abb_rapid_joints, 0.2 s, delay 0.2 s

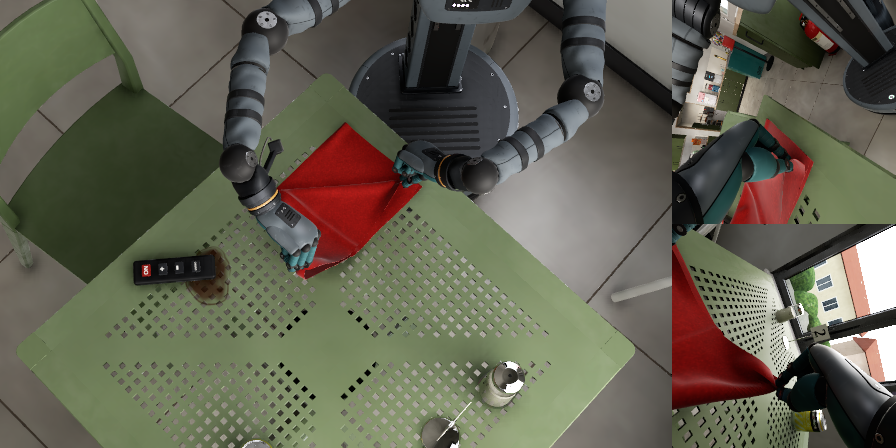R joints 104 56 -103 50 138 -57 -90, 607 -358 872, 49 -6 -87, 42 89 17, 0, tips 12 42 124, 20 51 126, 6 45 63, -10 43 56, -22 42 51. L joints 79 -1 -73 58 113 -84 -109, 417 -145 778, 16 -39 -91, 92 39 0, 0, tips 15 -43 125, 16 -55 127, 6 -45 63, -10 -43 56, -22 -41 51. Torso joints 538. Camera 1123 -352 2541, -33 4 -94, 4 100 2
T_ROB_R: MoveAbsJ [104.0,55.6,-103.0,50.2,137.9,-57.0,-89.9], vmax, fine, tool0;
T_ROB_R: g_MoveTo 0.0;
T_ROB_R: Set_thumb [11.5,41.7,123.8];
T_ROB_R: Set_index [20.2,51.5,125.9];
T_ROB_R: Set_middle [6.3,44.7,62.9];
T_ROB_R: Set_ring [-9.9,43.0,55.7];
T_ROB_R: Set_little [-21.7,41.9,50.7];
T_ROB_L: MoveAbsJ [79.1,-1.2,-73.1,58.0,112.6,-83.7,-108.8], vmax, fine, tool0;
T_ROB_L: g_MoveTo 0.0;
T_ROB_L: Set_thumb [14.6,-43.3,125.5];
T_ROB_L: Set_index [16.1,-55.3,126.6];
T_ROB_L: Set_middle [6.3,-45.1,63.1];
T_ROB_L: Set_ring [-10.1,-43.2,55.8];
T_ROB_L: Set_little [-21.6,-41.4,50.8];
Set_torso [537.9];

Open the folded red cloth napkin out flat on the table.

T_ROB_R: MoveAbsJ [104.0,55.6,-103.0,50.2,138.0,-57.0,-89.9], vmax, fine, tool0;
T_ROB_R: g_MoveTo 0.3;
T_ROB_R: Set_thumb [15.9,55.8,118.2];
T_ROB_R: Set_index [19.1,35.5,119.2];
T_ROB_R: Set_middle [6.3,44.7,62.8];
T_ROB_R: Set_ring [-10.0,43.2,55.6];
T_ROB_R: Set_little [-21.0,41.1,51.4];
T_ROB_L: MoveAbsJ [82.2,-1.2,-71.8,57.9,114.3,-85.8,-107.0], vmax, fine, tool0;
T_ROB_L: Set_thumb [16.7,-62.5,118.7];
T_ROB_L: Set_index [19.1,-36.0,119.5];
T_ROB_L: Set_middle [6.4,-45.0,62.9];
T_ROB_L: Set_ring [-10.1,-43.0,55.7];
T_ROB_L: Set_little [-21.2,-41.4,50.7];
